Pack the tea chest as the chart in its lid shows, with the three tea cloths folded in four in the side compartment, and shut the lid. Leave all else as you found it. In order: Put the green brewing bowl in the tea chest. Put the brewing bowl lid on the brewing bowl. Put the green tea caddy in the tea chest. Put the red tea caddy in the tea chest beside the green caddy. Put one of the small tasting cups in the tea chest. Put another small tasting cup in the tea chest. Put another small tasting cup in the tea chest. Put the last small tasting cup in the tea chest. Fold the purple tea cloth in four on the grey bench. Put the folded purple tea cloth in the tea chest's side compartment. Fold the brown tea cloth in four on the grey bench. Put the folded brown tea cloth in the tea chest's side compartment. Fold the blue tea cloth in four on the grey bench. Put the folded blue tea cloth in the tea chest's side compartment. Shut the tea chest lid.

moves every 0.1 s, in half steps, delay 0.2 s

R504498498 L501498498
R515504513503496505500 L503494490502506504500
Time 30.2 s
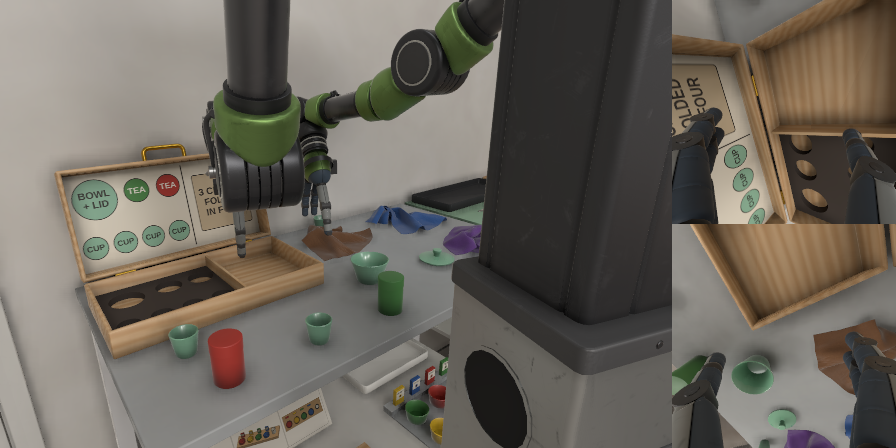C519 R489577478500600500467500594126t500425646i512574647m488574647e541496435 L445577467484588545529548417126t500575645i512426647m488426647e478527375

R534514534510488516500 L504490477504514511500
R554522551513480524500 L506486465504522517500
R566524559516476527500 L505484460506526521500
R572518561518474528500 L505484457506528524500
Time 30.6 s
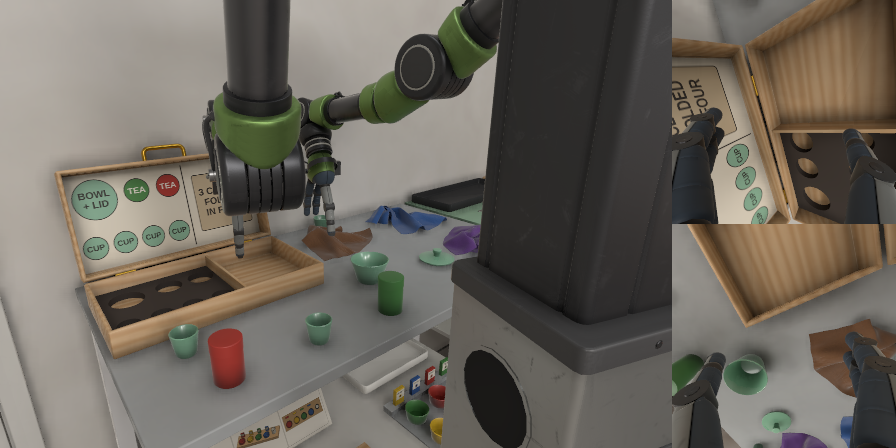C519 R492579482496600502464496593126t500425646i512574647m488574647e543498435 L445577466484587546524549416126t500575645i512426647m488426647e478528374

R576512559519474527500 L505484457506530524500
R580504555520472525500 L502484457505530522500
R582496551522470521500 L501486459502528520500
R587488545523468519500 L499488457497528519500
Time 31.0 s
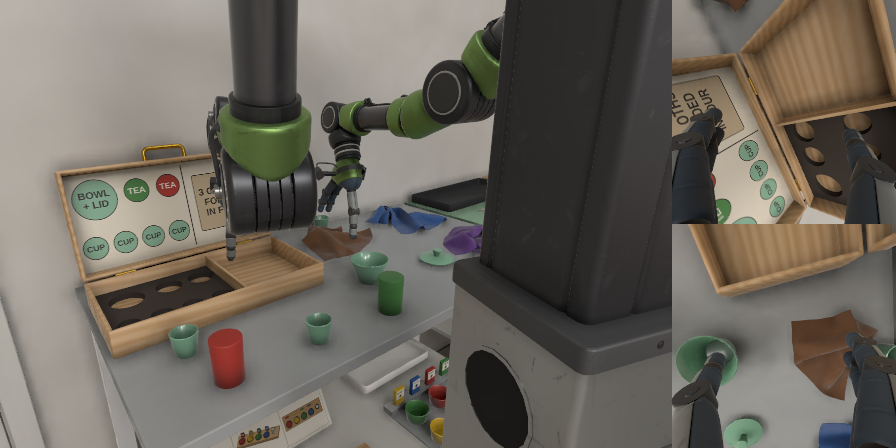C519 R502582492479597510452481586126t500425646i512574647m488574647e554507433 L446574459481583552505554416126t500575645i512426647m488426647e482531365

R591482541523468517500 L497490458493530518500
R596480532522466514500 L495490456489530517500
R601476526524466512500 L494492458487532515500
R606474517523464509500 L491492458486532514500
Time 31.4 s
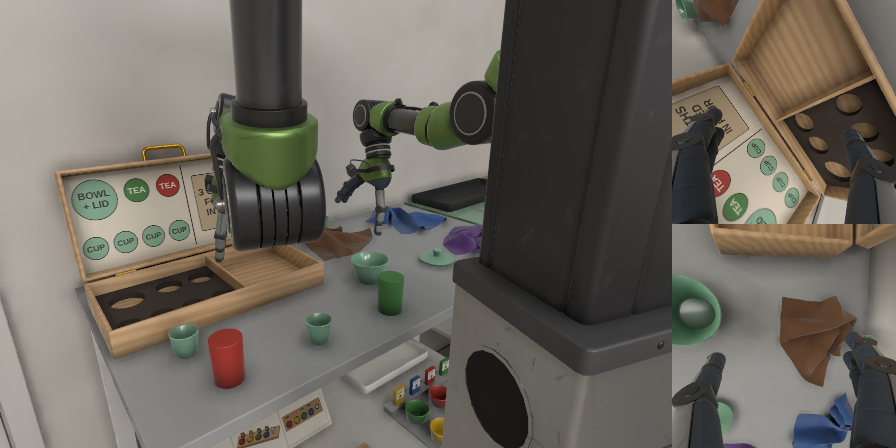C519 R516580500466593516441466573126t500425646i512574647m488574647e565515428 L445572453482582554485552416126t500575645i512426647m488426647e484532357

R610474510522464505500 L491494458486530514500
R612476501521464503500 L491492458487530515500
R614476492521464500500 L492494457487530515500
R616478483521464497500 L491492458487530515500
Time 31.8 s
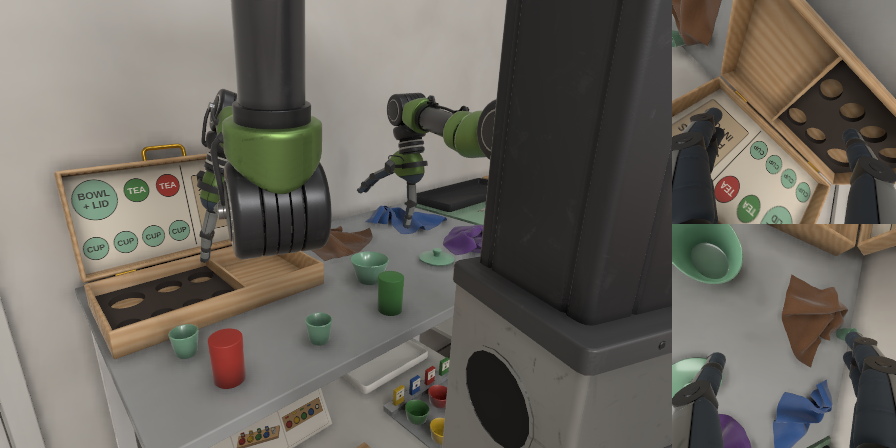C519 R533576503458588520430454555126t500425646i512574647m488574647e575522422 L444571446484585551467544416126t500575645i512426647m488426647e486533353

R616480478519464493500 L491492458486530514500
R617482471516464490500 L491492458484530515500
R614484465515466489500 L492492459486530517500
R612484458513466485500 L492492457487530515500
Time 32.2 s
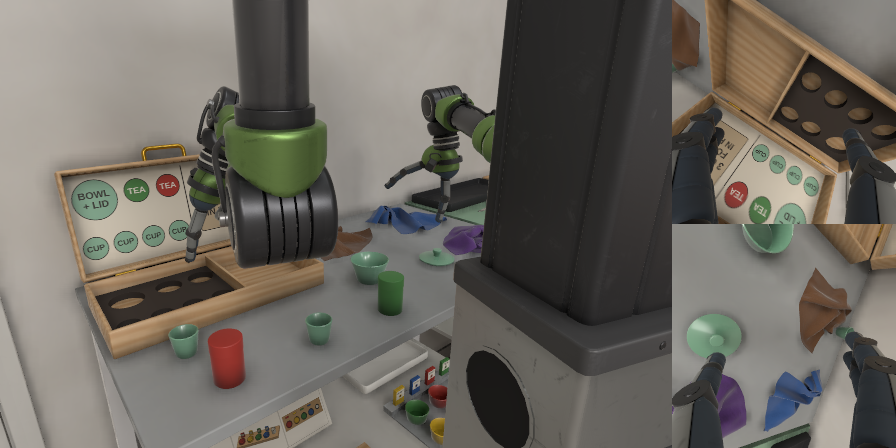C519 R551573501455587521421450535126t500425646i512574647m488574647e584527414 L442570440486587547450534421126t500575645i512426647m488426647e487533348

R610484454511468483500 L492492457487530515500
R607484449510468482500 L487492450486530514500
R605486445508470481500 L484490442484530510500
R603486441507470480500 L480488428480528504500
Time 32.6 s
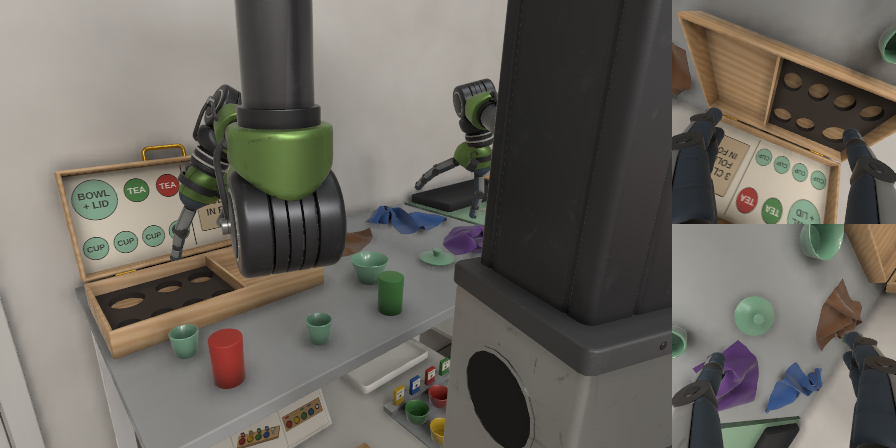C519 R569570495457588519412454515126t500425646i512574647m488574647e589530404 L441569433486590542434524428126t500575645i512426647m488426647e489533343

R601486436505470478500 L473486417477526502500
R598486434504472477500 L471486410477524499500
R596486430501474474500 L470484406477522499500
R593486427498476475500 L468484405477522499500
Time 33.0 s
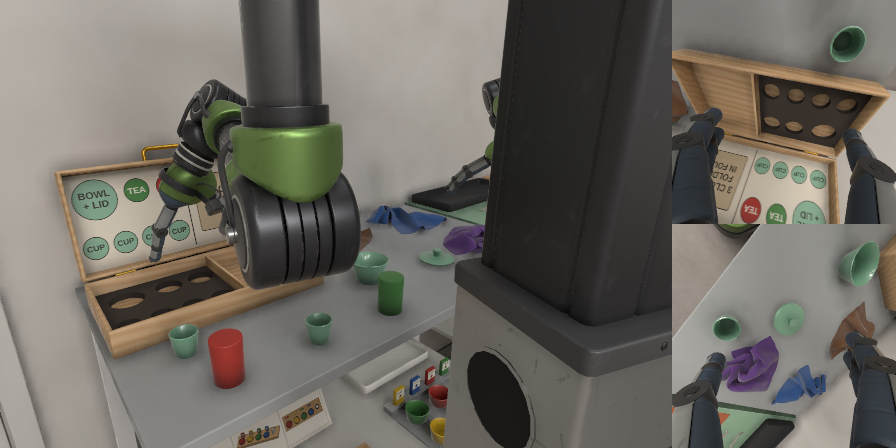C519 R586568485464592515407464498126t500425646i512574647m488574647e592532394 L438567422490593534423514438126t500575645i512426647m488426647e492533338

R590484425498476475500 L468484405476524498500
R587484422496476473500 L468486405476524498500
R584484419495478475500 L468486405476522498500
R581482417494480474500 L469486403474522499500
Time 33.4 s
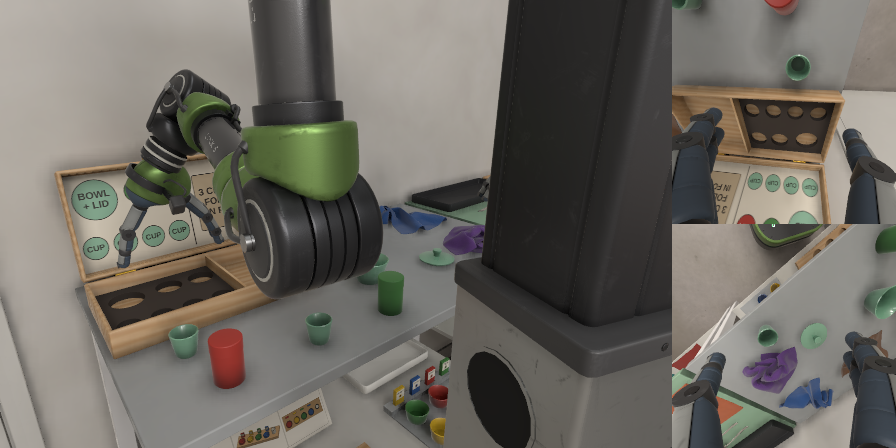C519 R603566472477597510404478483126t500425646i512574647m488574647e593533381 L432565405496597522415508448126t500575645i512426647m488426647e496532333

R580480415491482474500 L469484403474522499500
R579480413489482472500 L468484405474524499500
R577480413489482472500 L468484405476524498500
R562486427491484477500 L477488422480518499500
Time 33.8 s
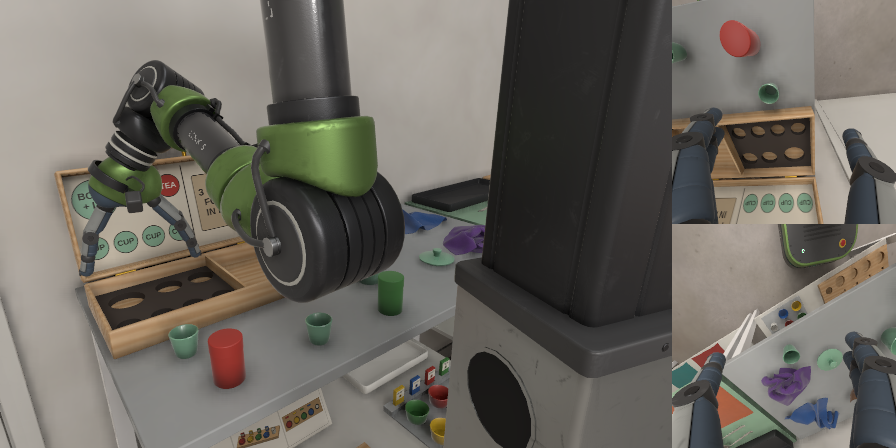C519 R614563461488599505404490474126t500425646i512574647m488574647e592533373 L428563391498599511410503458126t500575645i512426647m488426647e500532332

R537490453 L486492451
L494496476
L498498493497502500500
L500500497
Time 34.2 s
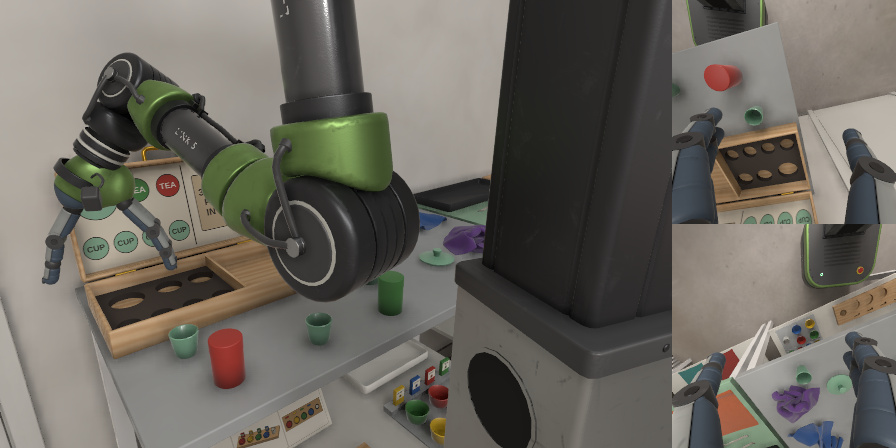C519 R624561450499600500406499467126t500425646i512574647m488574647e589532365 L424561379500600501406500466126t500575645i512426647m488426647e503532332

hold
hold
R501500498
hold
hold
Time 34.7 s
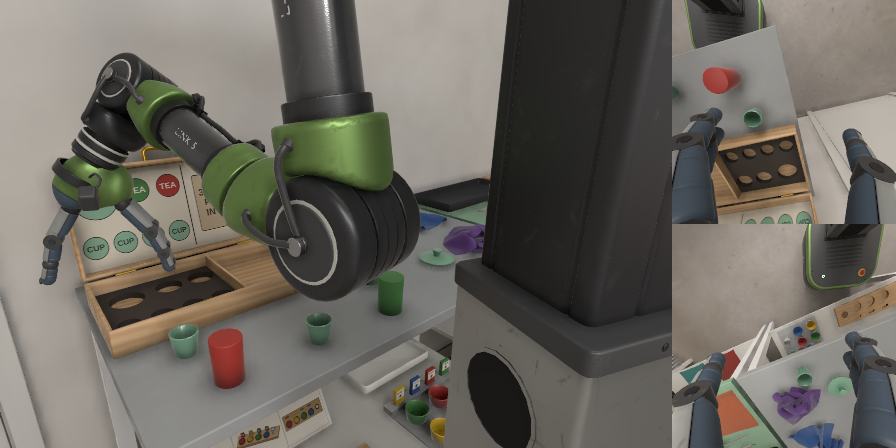C519 R624561450500600500406500467126t500425646i512574647m488574647e589532364 L424561379500600500406500467126t500575645i512426647m488426647e503531332

L501498498
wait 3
L500500497 B500499502
B502493511
B506483527
B510473544
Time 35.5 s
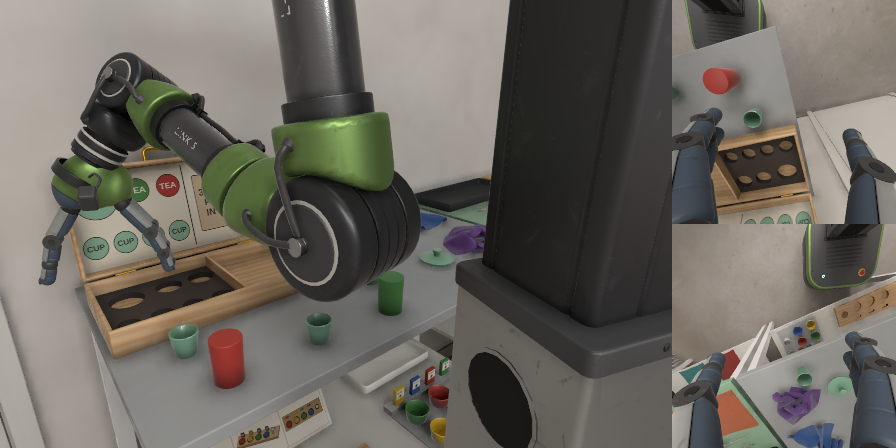C519 R623561451500600500406500465126t500425646i512574647m488574647e590532365 L424561378500600500406500466126t500575645i512426647m488426647e504531332

L509496505 B512465556
B514460564
B515459566
B514461562
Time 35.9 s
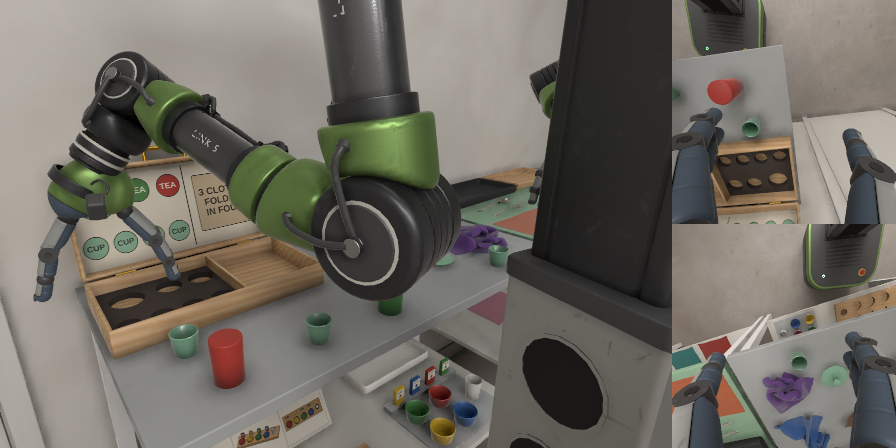C519 R618561468500600500411500454126t500425646i512574647m488574647e595532376 L430561369500600500411500454126t500575645i512426647m488426647e513531333

B511468552
B508477538
B505488520
hold
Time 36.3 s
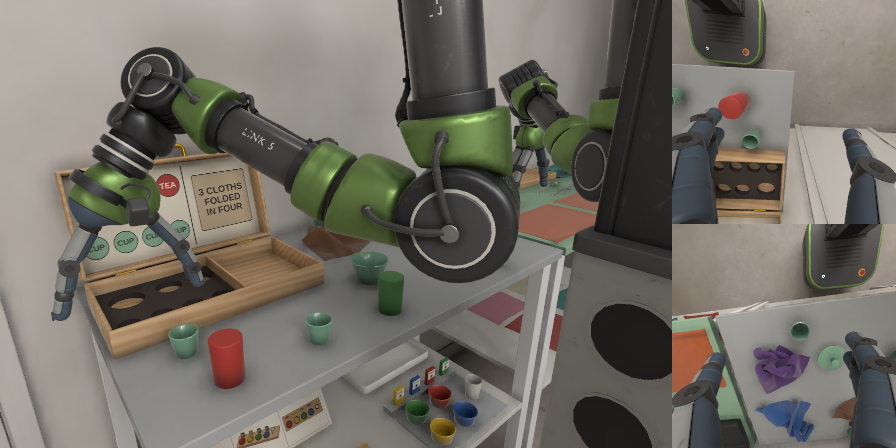C519 R608562491499600499421499438126t500425646i512574647m488574647e602532398 L441561360500600500421500438126t500575645i512426647m488426647e531531340

hold
hold
hold
hold
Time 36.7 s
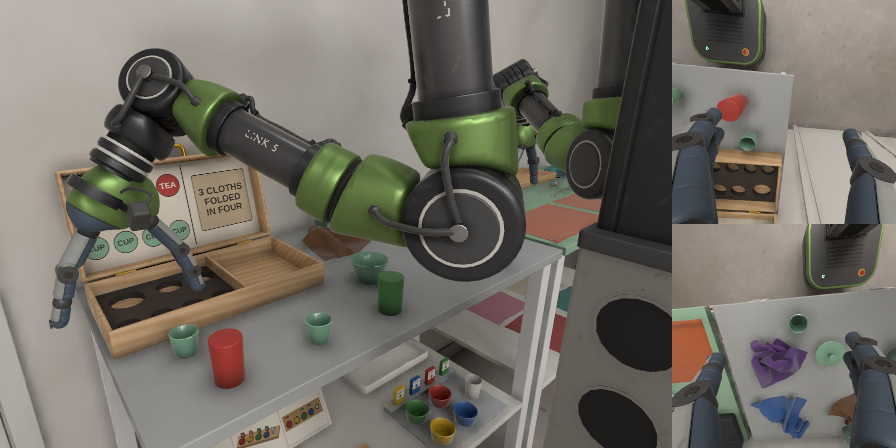C519 R607561491500600500422500437126t500425646i512574647m488574647e602532399 L441561358500600500422500438126t500575645i512426647m488426647e531531340

hold
E490503
E465512
E434522
